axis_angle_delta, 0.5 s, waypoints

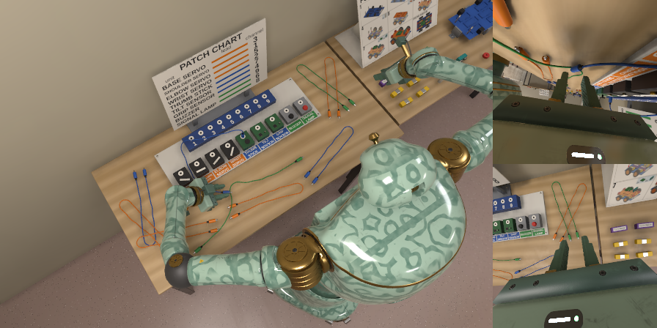R 418 -402 249, 49 5 -87, 8 -100 -1, 26. L 420 249 35, -10 -75 -65, 99 -13 0, 26. Base. Camera 35 424 1412, 29 -21 -93, -55 -83 1

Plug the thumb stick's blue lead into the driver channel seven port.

right position: 0.0 0.0 0.0
left position: -0.1 -0.4 -2.3; rotation: 0.71 -0.63 0.31 0.1
base: 0.0 0.0 0.0
